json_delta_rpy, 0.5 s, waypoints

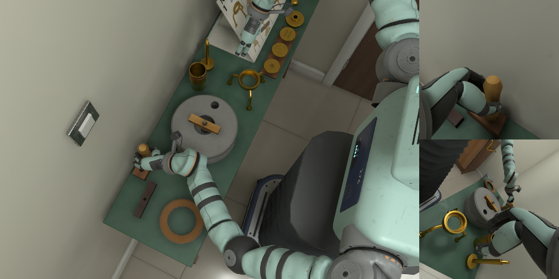R 408 -360 961, 13 -2 -99, 17 99 0, 32, tips 13 17 105, 18 62 106, 3 61 105. L 607 25 863, 52 -48 -71, -68 -73 0, 24, tips 13 -20 104, 17 -56 105, 3 -58 105. Camera 309 298 2119, 9 -28 -95, -95 -31 0

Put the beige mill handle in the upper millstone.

{"right": {"position": {"x": -0.1, "y": 0.0, "z": 0.0}, "rotation": {"roll": 0.1, "pitch": 0.0, "yaw": 0.1}, "thumb": {"thumb_x": 0.1, "thumb_y": -0.2, "thumb_z": 0.0}, "index": {"index_x": 0.0, "index_y": -0.1, "index_z": 0.0}, "middle": {"middle_x": 0.0, "middle_y": -0.1, "middle_z": 0.0}}, "left": {"position": {"x": -1.4, "y": -1.4, "z": 28.7}, "grip": 0.11, "thumb": {"thumb_x": 1.0, "thumb_y": -13.7, "thumb_z": -3.0}, "index": {"index_x": -0.2, "index_y": 8.5, "index_z": -2.9}, "middle": {"middle_x": 0.1, "middle_y": 5.9, "middle_z": -1.1}}}
